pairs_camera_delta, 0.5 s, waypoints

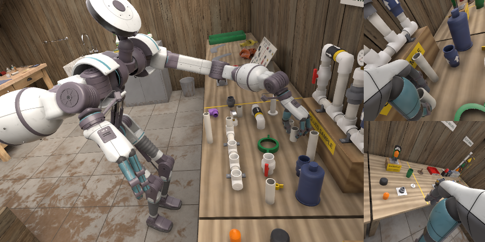R -142 153 610, 19 83 52, 60 32 -73, 119, tips 21 -14 152, 30 130 154, 6 130 155. L 532 52 1026, 18 83 52, -64 -31 71, 24, tips 22 -35 153, 34 -79 155, 9 -80 154. Base. Camera 757, -18 -84 -52

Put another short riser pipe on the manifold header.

R: position x=+0 y=+0 z=+0 thumb thumb_x=+0 thumb_y=+0 thumb_z=+0 index index_x=+0 index_y=+0 index_z=+0 middle middle_x=+0 middle_y=+0 middle_z=+0 | L: position x=-74 y=-45 z=-72 rotation rx=+1.5 ry=+7.1 rz=+4.3 grip=-15 thumb thumb_x=+2 thumb_y=-15 thumb_z=-4 index index_x=-2 index_y=+8 index_z=-2 middle middle_x=+0 middle_y=+7 middle_z=-2 | base forward=+0 left=+0 turn_left=+0.0
